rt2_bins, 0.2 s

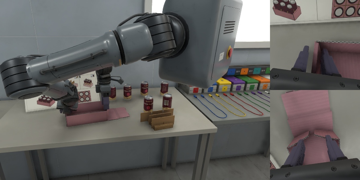R 448 47 67, 0 1 -100, -83 56 0, 53. L 602 190 39, 68 -25 -69, -56 -79 -26, 33. Base. Camera -229 675 511, 56 -74 -36, -79 -61 2

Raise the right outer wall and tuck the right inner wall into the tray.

0 128 128 128 128 128 128 110 128 129 130 137 123 128 167 128 128 128
